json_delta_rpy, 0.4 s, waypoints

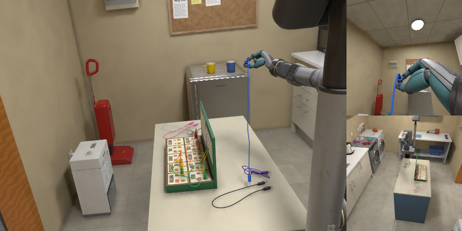R 674 99 493, 56 76 -33, 72 -25 65, 3, tips 13 27 104, 13 48 106, 5 38 53. Base. Camera -463 395 756, 93 1 -37, -3 -100 -9

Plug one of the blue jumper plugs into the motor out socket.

{"arm": {"position": {"x": -37.9, "y": 13.2, "z": -45.1}, "rotation": {"roll": -0.2, "pitch": 0.1, "yaw": 0.2}, "grip": 0.00, "thumb": {"thumb_x": 1.1, "thumb_y": 8.6, "thumb_z": -2.1}, "index": {"index_x": 1.0, "index_y": -8.7, "index_z": -2.9}, "middle": {"middle_x": 0.0, "middle_y": 0.0, "middle_z": 0.9}}, "base": {"forward": 0.0, "left": -0.2, "turn_left": 0.0}}
